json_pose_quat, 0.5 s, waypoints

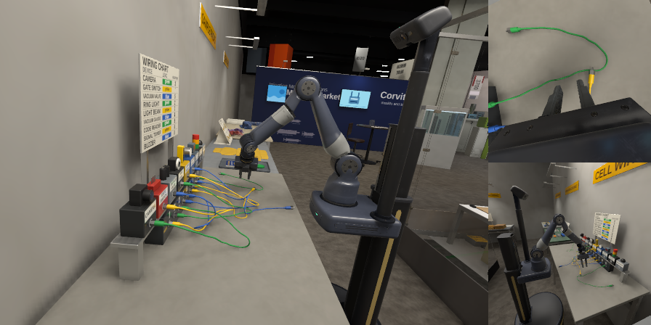R 494 -154 83, 1 -50 -87, -100 0 -1, 30. Base. Camera 505 1039 474, 0 -97 -26, -100 -2 9
{"arm": {"position": [0.494, -0.154, 0.083], "rotation": [0.180, 0.681, -0.685, 0.186], "gripper": 0.030}, "base": [0.000, 0.000, 0.000]}

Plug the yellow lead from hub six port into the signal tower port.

{"arm": {"position": [0.445, -0.156, 0.061], "rotation": [0.216, 0.539, -0.801, 0.146]}}
